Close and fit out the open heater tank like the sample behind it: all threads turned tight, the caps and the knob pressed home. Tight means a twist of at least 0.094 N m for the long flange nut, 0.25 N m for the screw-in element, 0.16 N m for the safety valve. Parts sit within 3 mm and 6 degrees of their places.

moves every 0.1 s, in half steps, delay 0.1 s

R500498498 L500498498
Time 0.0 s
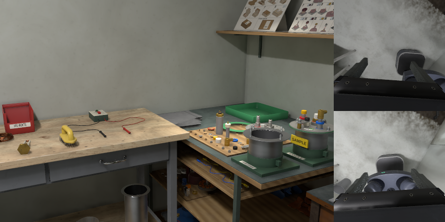C514 R466601289500600500579500438110e477574218 L392606371500600500579500438110e369580304

R500496498 L500496498
R500490498e500490500 L500488496e500490500
R500480496e500478498 L498478496e500478500
R498470496e500468498 L498468496e500468500
R500460498e500462502 L500460498e502462502
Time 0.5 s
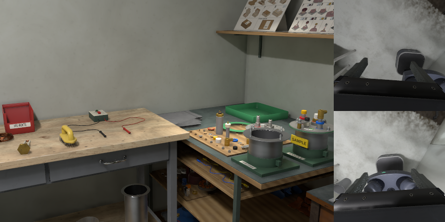C514 R466598289500600500579500438110e477572218 L392603371500600500579500438110e370578304

R500452498e500458504 L500450498e504458504
R500444498e499456506 L500442498e508458505
R500446496e500456504 L500446496e506456503
R500450496e500456502 L502450496e506456501
R500454496e500456500 L500454498e502456500
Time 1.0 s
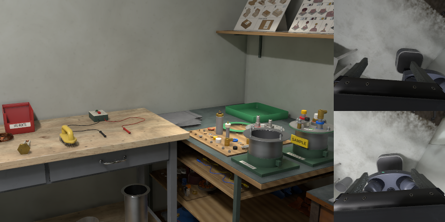C514 R466585289500600500579500438110e477561219 L392590371500600500579500438110e370567304

R500456498e500456500 L500456498e500458502
R500456498e500456500 L500456498e500458502
R500454498e500456500 L500454496e502456500
R500454496e500456502 L500452496e502456500
R500454496e500456502 L500452498e502456500
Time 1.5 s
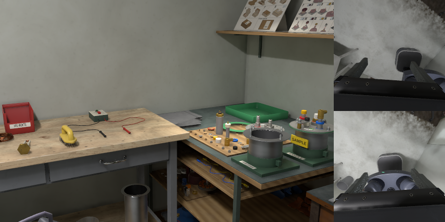C514 R466574289500600500579500438110e477549219 L392580371500600500579500438110e371555304

R500454496e500456500 L500452498e502456500
R500454498e500456500 L500452498e500456500
R500454498e500454500 L500452496e498456502
R498452496e500454502 L498452496e500454500
R498454496e500456500 L500454496e500456502
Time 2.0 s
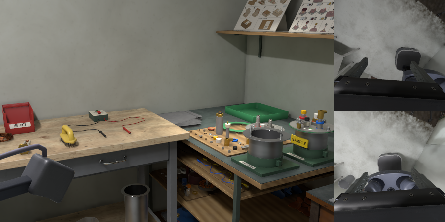C514 R466561289500600500579500438110e477537219 L392566371500600500579500438110e371543304

R500454496e500458500 L500454498e500458502
R502456498e500458500 L500454498e500458502
R500454498e500456500 L500454496e500456502
R500456496e500456502 L500454496e500456502
R500456496e502456500 L500454496e498458502
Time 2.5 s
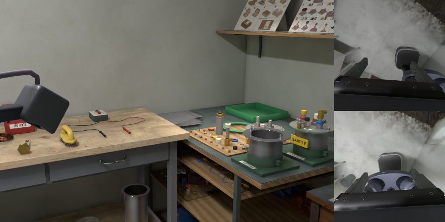C514 R466549289500600500579500438110e477525219 L392554371500600500579500438110e371531304

R500462496e502456498 L500460496e496458500
R500470496e502460496 L500470498e494460497
R500480496e502474498 L498480498e498472498
Le500488500
R498496498 L500496496
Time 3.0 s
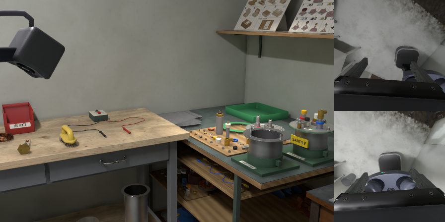C514 R466542289500600500579500438110e478515218 L392547371500600500579500438110e369521304

hold
L500496496
R500498496
hold
B501501500
B504504499
B507507497
